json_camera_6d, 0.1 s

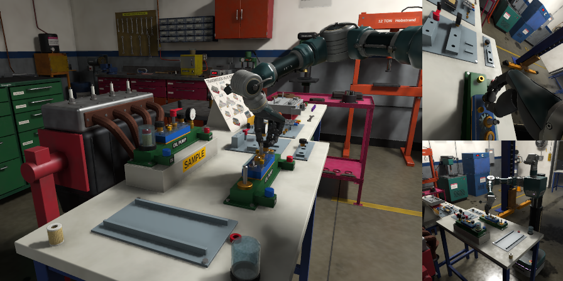R 176 7 979, 1 96 29, 81 -17 56, 20, tips 15 28 124, 24 63 126, 6 63 125, -10 43 56, -22 42 51. Base. Camera 392, -1 -96 -28
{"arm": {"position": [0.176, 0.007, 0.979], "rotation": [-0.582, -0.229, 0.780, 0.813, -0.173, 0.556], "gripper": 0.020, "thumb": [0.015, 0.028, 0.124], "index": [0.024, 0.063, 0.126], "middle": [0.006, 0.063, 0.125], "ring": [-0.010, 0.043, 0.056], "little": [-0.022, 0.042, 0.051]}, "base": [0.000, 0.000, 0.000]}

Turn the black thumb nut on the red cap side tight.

{"arm": {"position": [0.177, 0.007, 0.979], "rotation": [-0.136, -0.281, 0.950, 0.991, -0.048, 0.127], "gripper": 0.005, "thumb": [0.019, 0.056, 0.114], "index": [0.021, 0.046, 0.119], "middle": [0.005, 0.051, 0.119], "ring": [-0.010, 0.042, 0.056], "little": [-0.022, 0.042, 0.051]}, "base": [0.000, 0.000, 0.000]}
